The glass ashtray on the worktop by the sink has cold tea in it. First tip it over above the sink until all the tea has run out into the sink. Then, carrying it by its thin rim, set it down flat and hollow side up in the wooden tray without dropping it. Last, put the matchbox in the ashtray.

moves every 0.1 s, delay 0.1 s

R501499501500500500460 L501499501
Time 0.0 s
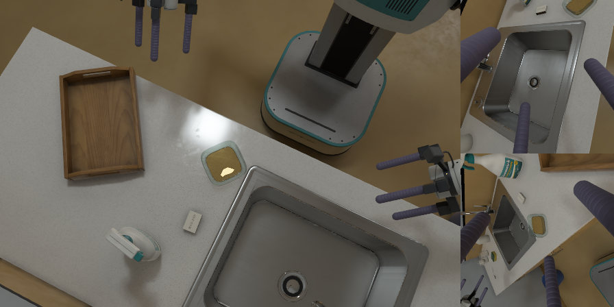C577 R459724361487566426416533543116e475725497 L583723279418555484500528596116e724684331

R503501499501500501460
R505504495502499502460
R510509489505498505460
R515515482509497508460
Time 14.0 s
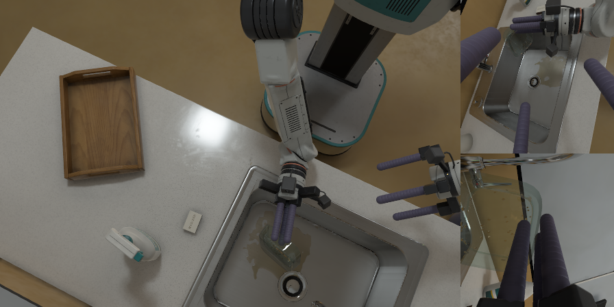C577 R530745253477474406574432500017e521679363 L583723278418555484500528596116e724684332

R493496497504504494500
R490495495507506491500
R488495494508507488500
R487496495509508486500
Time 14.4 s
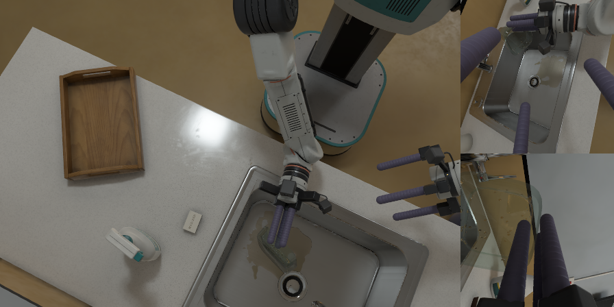C577 R527744251469482406568427491017e518678365 L583723278418555484500528596116e724684332

R486496496509508486500
R486495496508508486500
R486496497508507486500
R486497499507507485500
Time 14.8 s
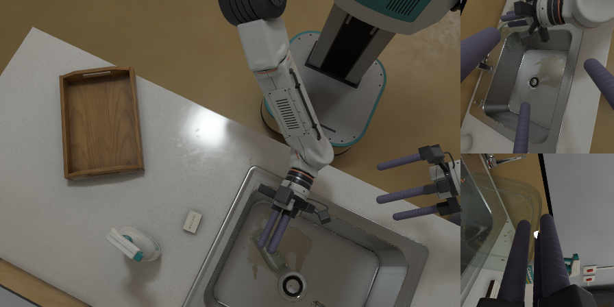C577 R521743248455507411546416471017e511675369 L583723278418555484500528596116e724684332

R487498500507508485500
R487498500507508485500
R487498501506507485500
R486499503505507484500
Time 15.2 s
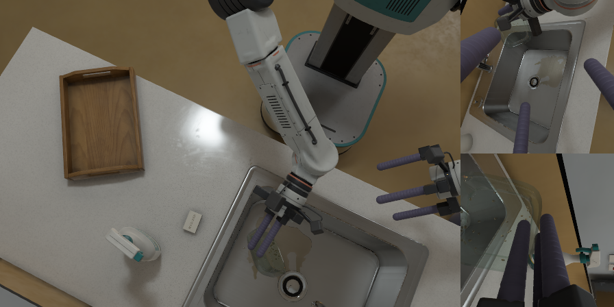C577 R515743247449528419521413456017e506675373 L583723278418555484500528596116e724684332

R484500506505508484500
R483501508505509485500
R482502510504509485500
R481503513503509484500
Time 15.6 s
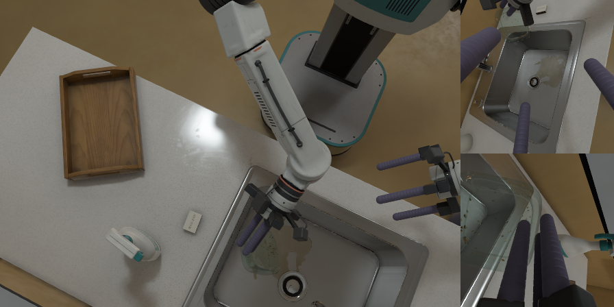C577 R508744249448547429494415448017e500676376 L583723278418555484500528596116e724684332

R480505516502510484500
R478506519501511485500e481512510
R477507522500511485500e479511513
R475508525500511485500
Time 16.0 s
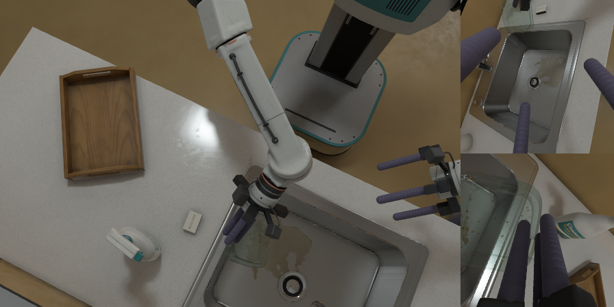C577 R500746255450560437469420448017e492679381 L583723278418555484500528596116e724684332

R474509526499511485500
R474509527499511485500
R474509528499511486500
R473509529499512486500
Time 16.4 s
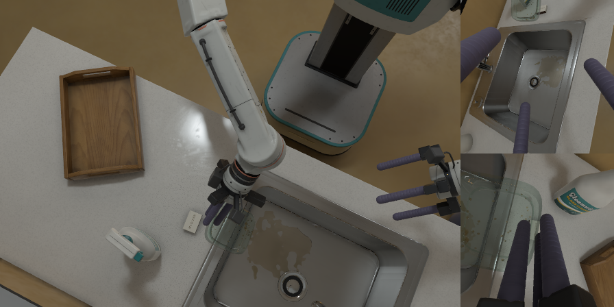C577 R487752267456572446441432457017e482682390 L583723278418555484500528596116e724684332

R471509530499512486500
R468508533498512487500
R465508536498513488500
R464507537499512489500
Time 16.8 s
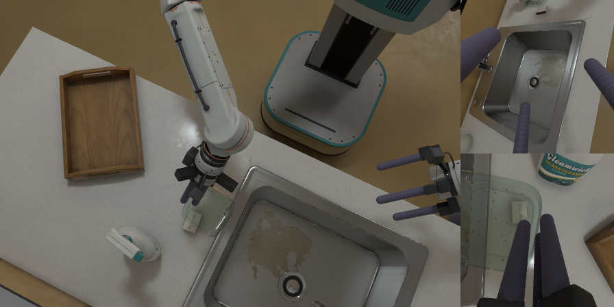C577 R475756279461578451424443469017e472686403 L583723278418555484500528596116e724684332

R462506538499512490500
R462505538499511491500e485513533
R462504538499510493500e487514532
R462503537499510495500
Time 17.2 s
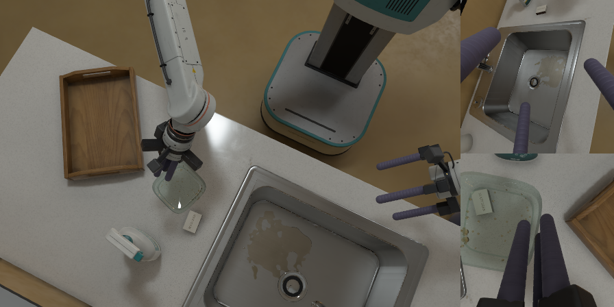C577 R456760297466584458411457487017e464690419 L583723278418555484500528596116e724684332

R462503537499510497500
R462502538499509498500
R462500538499508498500
R462499538500508499500
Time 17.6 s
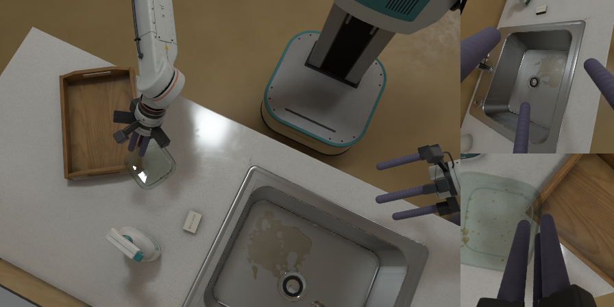C577 R439762314464585461408461500017e460694434 L583723278418555484500528596116e724684332

R461500538500508500500
R461500537500508500500
R462499537500508500500
R463500537499508500500
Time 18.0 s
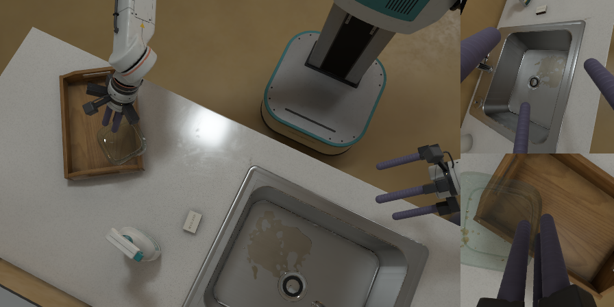C577 R421763330460586466408462511017e459697448 L583723279418555484500528596116e724684331

R464501536499508500500
R468504531500507500500
R476509524500505500500
R487512514
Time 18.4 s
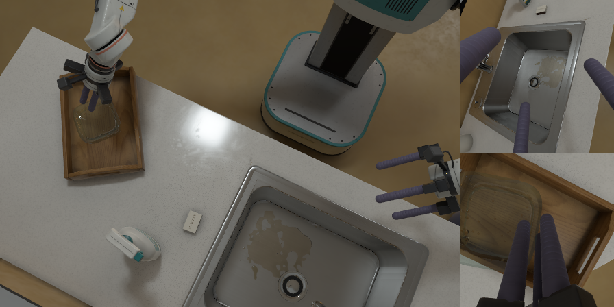C577 R405765345457586471410462521017e459701457 L583723279418555484500528596116e724684331

R497509505499501501500
R501503501
R502499501
hold
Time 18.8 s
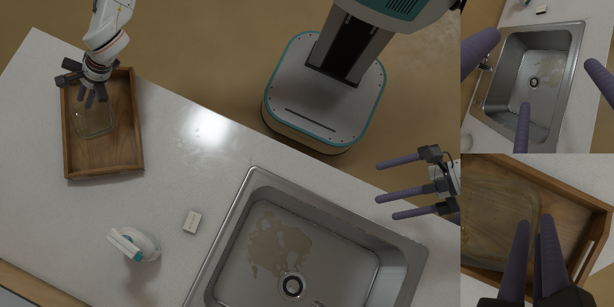C577 R403769347456585471411462523017e460702459 L583723278418555484500528596116e724684331

hold
hold
hold
R503497499
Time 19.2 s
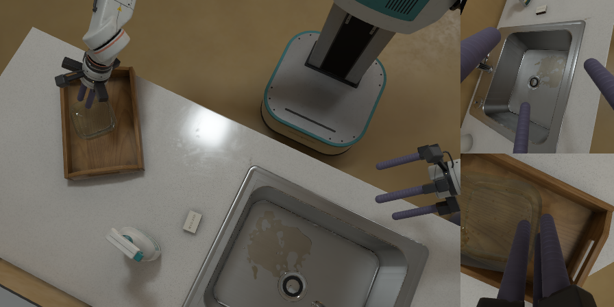C577 R403769347456585471411462523017e460703459 L583723279418555484500528596116e724684331

hold
hold
hold
R502503501
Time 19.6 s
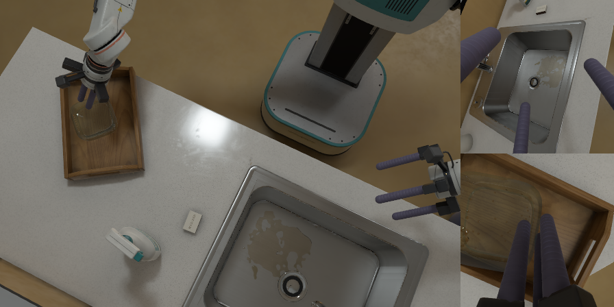C577 R403769347456585471411462523017e460702459 L583723279418555484500528596116e724684331

R502509500500500500500
R503517500
R503521500500500499500
R503519501
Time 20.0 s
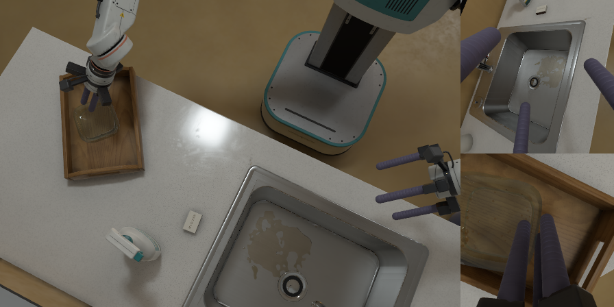C577 R404776347456586472410462523017e459703458 L583723279418555484500528596116e724684331

R502513501
R502507501
R502503500
R501501500
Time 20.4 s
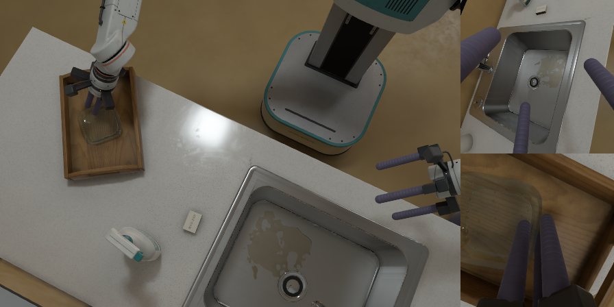C577 R404782347457586472410462523017e459704457 L583723279418555484500528596116e724684331

R501501501
hold
hold
hold
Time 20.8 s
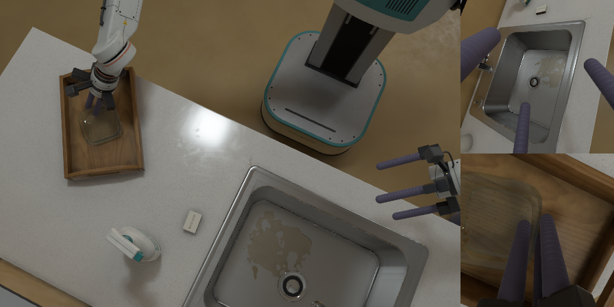C577 R404782346457585472410462523017e459704456 L583723279418555484500528596116e724684331

R501500501501500500510
R501499502501500500511
Re499504497
R500498501
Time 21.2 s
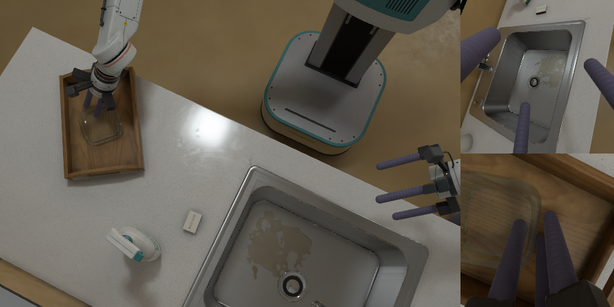C577 R404783347456586473410462522028e459704456 L583723279418555484500528596116e724684331

R500494502
R500487502
R501479502
R501472502
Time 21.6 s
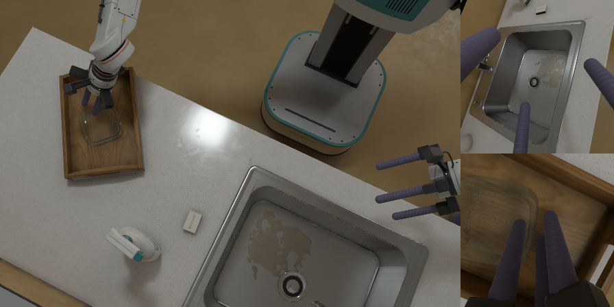C577 R403779347457586473410462522028e459705457 L583723279418555484500528596116e724684331

R501468502
R502467499501499500527
R508472491501496501500
R516479481502492503500
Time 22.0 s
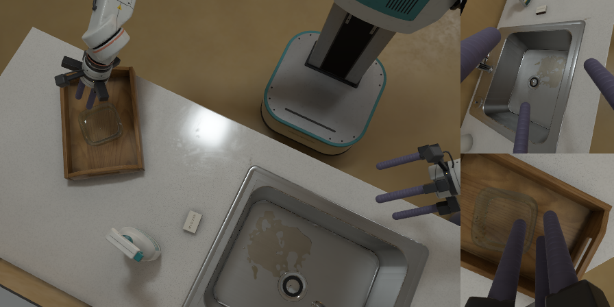C577 R404766347457586472410461521029e460702459 L583723279418555484500528596116e724684331

R525488472503489504500
R532494464502486505500
R535497460502484506500
R535498460503483506500
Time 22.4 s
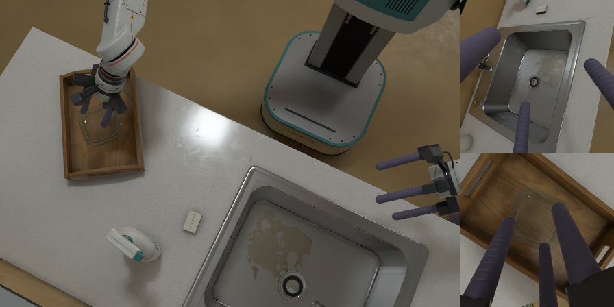C577 R416762333457584467411455502055e459699452 L583723278418555484500528596116e724684331

R534498460503483505500
R535499461502484505500
R535499461502484505500
R535498460502483505500e505495465
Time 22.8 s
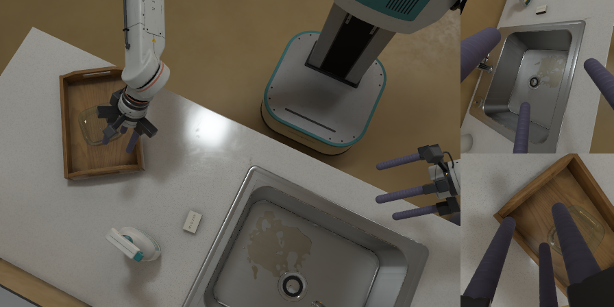C577 R431762315459582460417448478055e460695439 L583723278418555484500528596116e724684331

R535498460502483506500e506497465
R535498461502484506500e507498465
R535498461502484505500
R535499461503483505500
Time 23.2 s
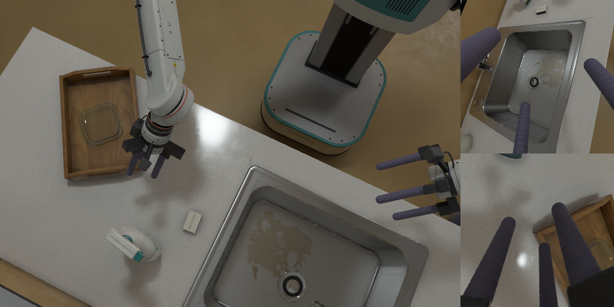C577 R446761296463581454431443456055e462692425 L583723278418555484500528596116e724684331

R535499461503483505500
R535498461502484505500
R534501462502484505500
R532505464502485505500
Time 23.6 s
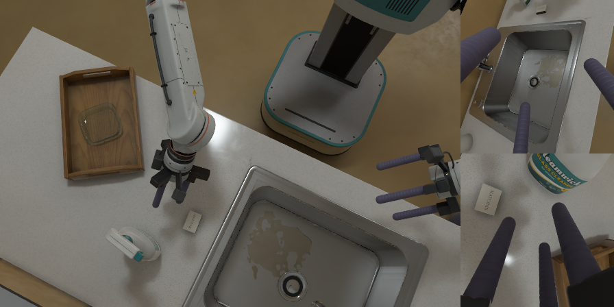C577 R462761278469580449449441438055e468690409 L583723278418555484500528596116e724684331

R526515471501487504500
R520525479501490503500
R511531488500494502500
R505532496
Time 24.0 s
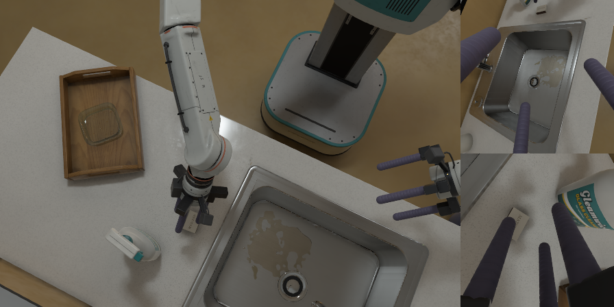C577 R473770266474580446465440428055e474693396 L583723278418555484500528596116e724684332

R501526501
R500515502
R500505502
hold
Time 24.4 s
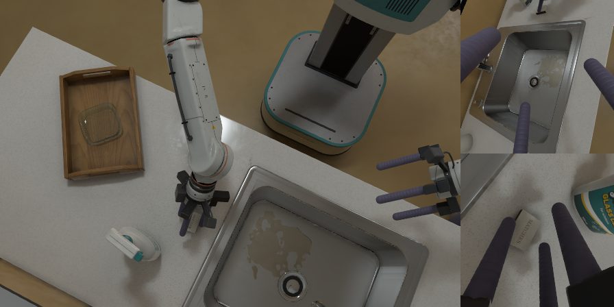C577 R473780265474580446465440428055e475699393 L583723278418555484500528596116e724684332

R500499501
hold
hold
hold
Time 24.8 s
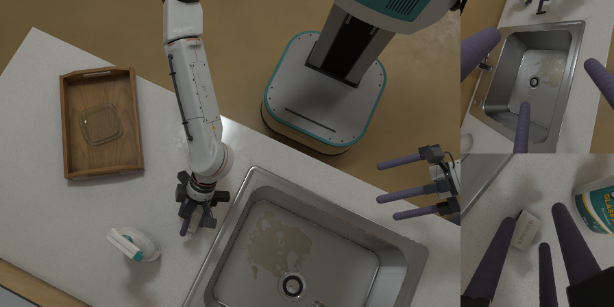C577 R474780265474580446465440428055e475699393 L583723278418555484500528596116e724684332

R499499502
R498500503
hold
hold
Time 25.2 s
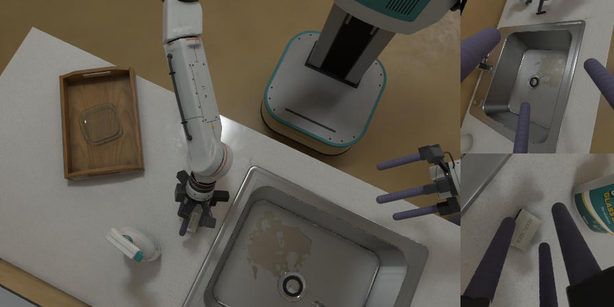C577 R473780265474580446465440428055e475699393 L583723278418555484500528596116e724684332

hold
R500499501500499500500
R501499500500498501500
R502500499500497501500
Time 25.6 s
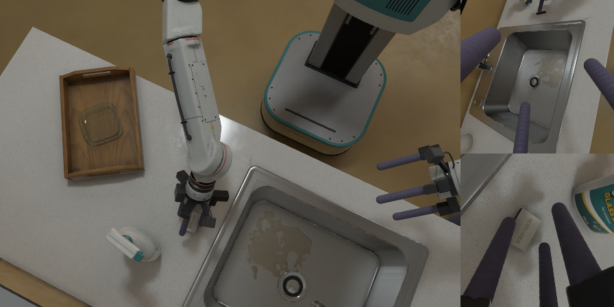C577 R473780265474580445466440428055e475699393 L583723278418555484500528596116e724684332

R503500498499495500500
R503501498499495500500
R502502499500496500500
R501503500
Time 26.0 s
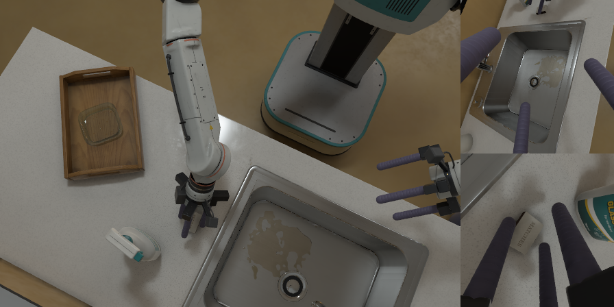C577 R474781264477579444471439426055e475700393 L583723278418555484500528596116e724684332

R501504501e500510498
R501504501e500510499
R500504502e501506498
R499503501e502503497
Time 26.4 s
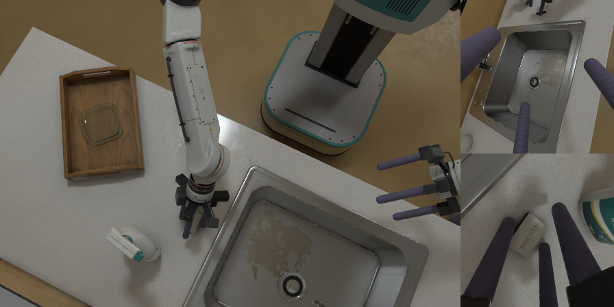C577 R474783264478580443472439425055e474703393 L583723278418555484500528596116e724684332

R500502501e502503497
R500501501e502502497
hold
hold
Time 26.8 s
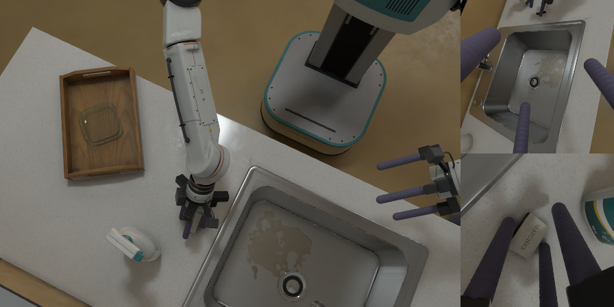C577 R474785264478579443472439426055e475703393 L583723278418555484500528596116e724684332

hold
hold
R500499502499500500492
R500499502499500500487
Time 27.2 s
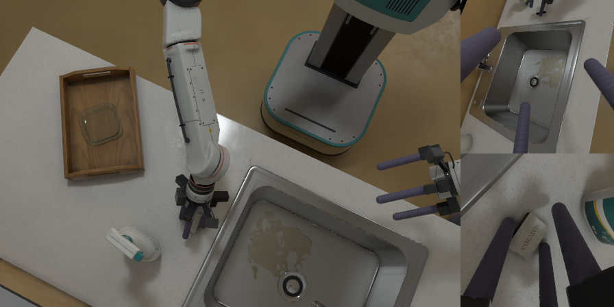C577 R474785264478579443472439426055e475703393 L583723278418555484500528596116e724684332

hold
R500498501
R501495501
R501491502
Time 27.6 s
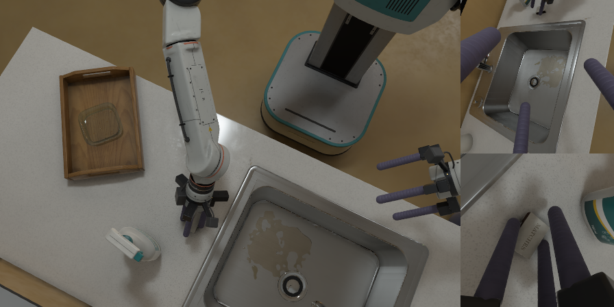C577 R474784264478579443472439426043e474703393 L583723278418555484500528596116e724684332

R500484502
R498478503
R498476504
R498477504
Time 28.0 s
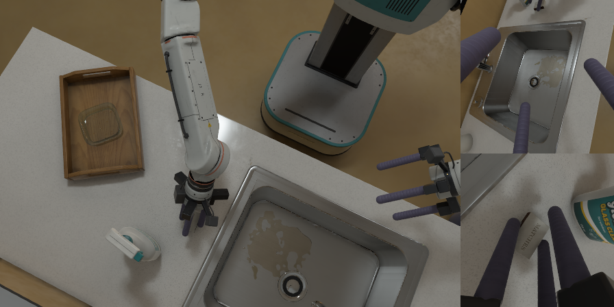C577 R474778264478579443472439426043e474700395 L583723278418555484500528596116e724684332

R498483503
R499490502
R500495501
R500498501
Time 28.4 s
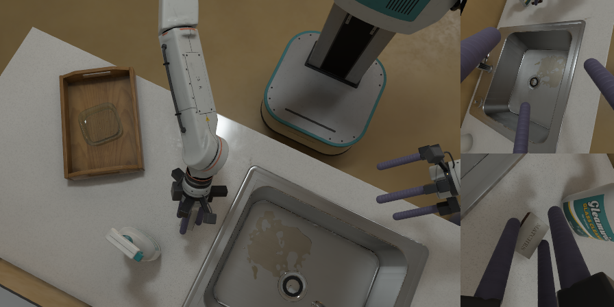C577 R473771265478579443472439426043e473696397 L583723278418555484500528596116e724684332

hold
hold
R498495504
R494490508
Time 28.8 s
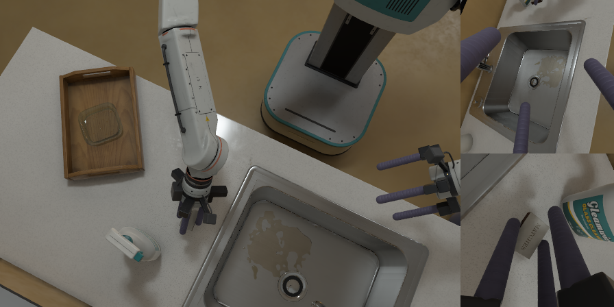C577 R473771265478579443472439426043e473696396 L583723278418555484500528596116e724684332

R487483514500501500500
R480480522500503500500
R473484530500505500500
R466490536500507500500
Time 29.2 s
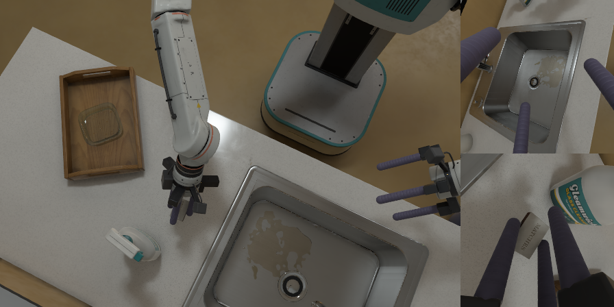C577 R466764272476579443470439427043e470693403 L583723278418555484500528596116e724684332

R464495538500509499500
R463498539500509500500
R463499539500509500500
R463500539501510500500e491507529
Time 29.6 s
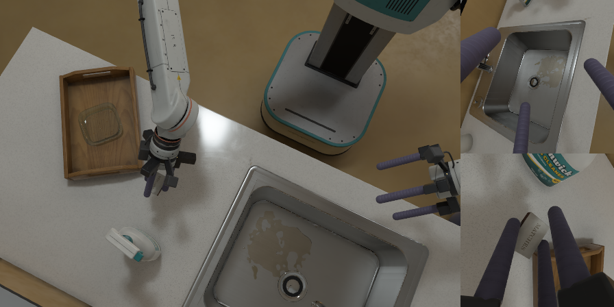C577 R450762289469579447461438432043e464692418 L583723278418555484500528596116e724684332

R464499538501510500500e493506527
R464499539500510500500
R464499539500509500500
R464499539501509500500
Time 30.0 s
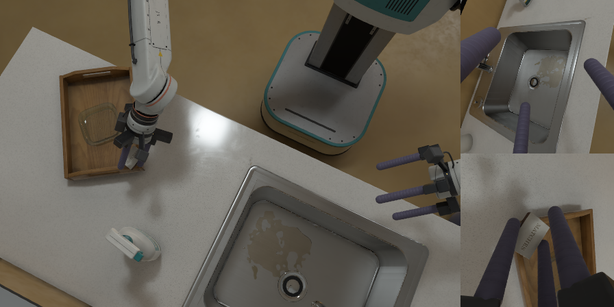C577 R436762304463579451452439438043e461694432 L583723278418555484500528596116e724684331

R464499539501510500500
R465499539500510500500
R466502537500509500500
R469505534500508501500
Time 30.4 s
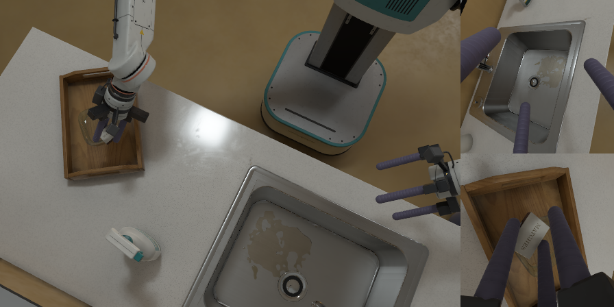C577 R417763323456579458442439446043e459696445 L583723279418555484500528596116e724684331

R477513526500507501500
R486519517500505500500
R494518508
R499512503
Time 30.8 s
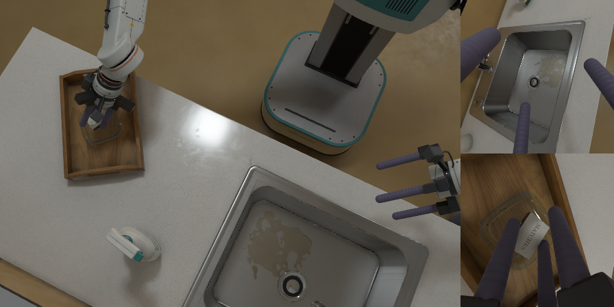C577 R408770333452579462437439451043e459699452 L583723279418555484500528596116e724684331

R501505501
hold
hold
hold
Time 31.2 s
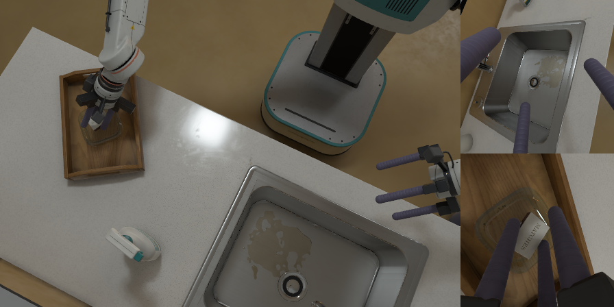C577 R408772333452579462438439451043e459700452 L583723279418555484500528596116e724684331

hold
hold
R501498500
R502498500
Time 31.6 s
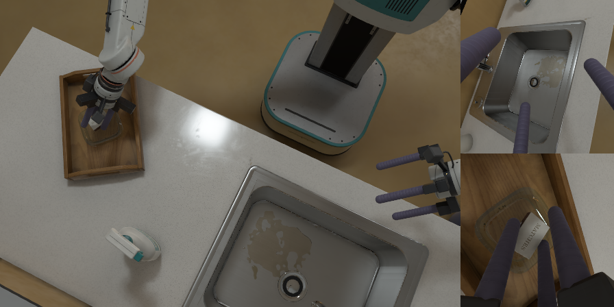C577 R408772333452579462438439451043e459700452 L583723279418555484500528596116e724684331

R502498500
hold
hold
R501504501
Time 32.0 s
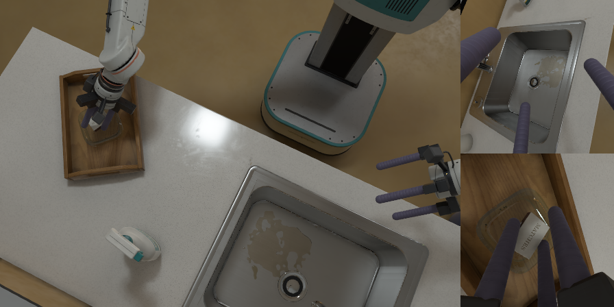C577 R408772333452579462438439451043e459700451 L583723279418555484500528596116e724684331

R501510501
R501514502501501500500
R501514501
R501511501
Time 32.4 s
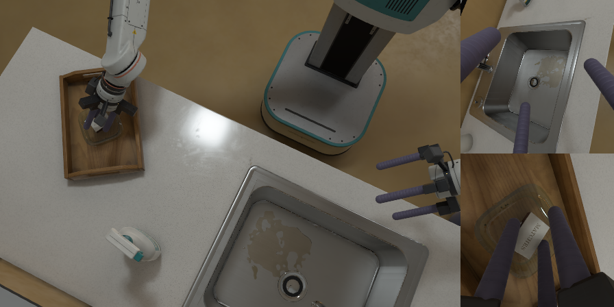C577 R408777333452580463437440451043e459701450 L583723279418555484500528596116e724684331

R501506501
R501502501
R501501501
hold
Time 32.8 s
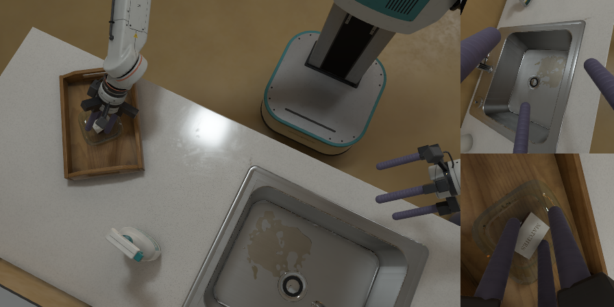C577 R408780333452580463437439451043e459701449 L583723279418555484500528596116e724684331

hold
hold
hold
R501499501500500501506
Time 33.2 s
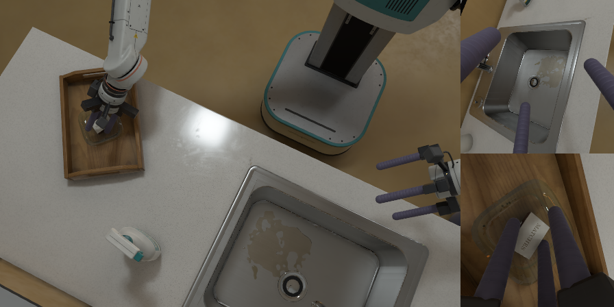C577 R408780333452580463437439451043e459701449 L583723279418555484500528596116e724684331

hold
hold
hold
hold
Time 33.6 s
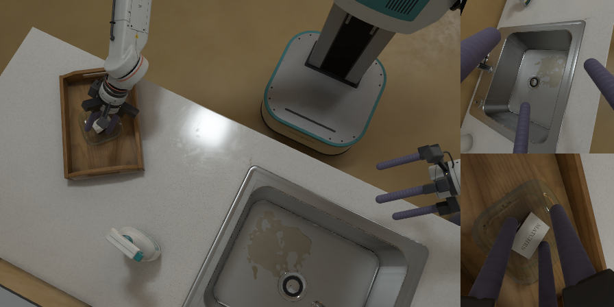C577 R408780333451579463438439451049e459701449 L583723279418555484500528596116e724684331

hold
R501497500
R501492500
R501486501e500501502
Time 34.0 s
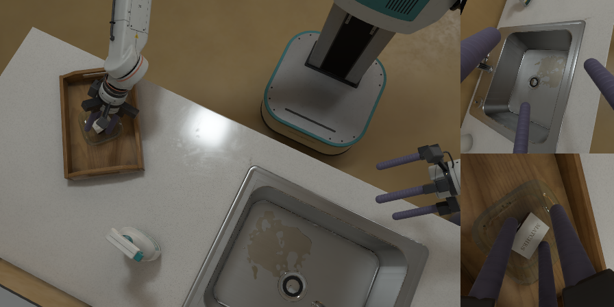C577 R408780333451579463438439451049e459701449 L583723279418555484500528596116e724684331

R502479502
R503472503500500500540
R507466506500500500540
R513464509500500500540
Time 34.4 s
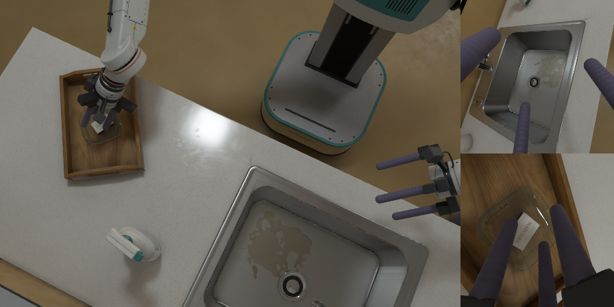C577 R409770334451579463438439451050e459701452 L583723279418555484500528596116e724684331

R516460512500500500540
R516458513500500500515 L501499501
R515462511
R512470509
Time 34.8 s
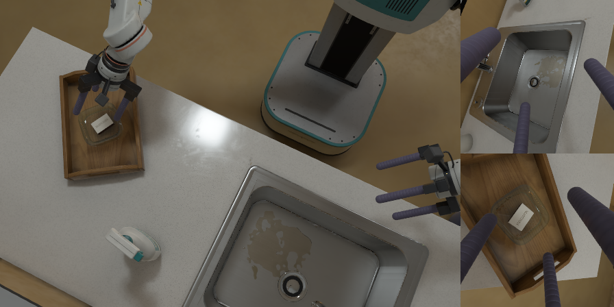C577 R415752339451579462438439451100e460699459 L583723279418555484500528596116e724684331

R508480507
R505488504
R503494502
hold
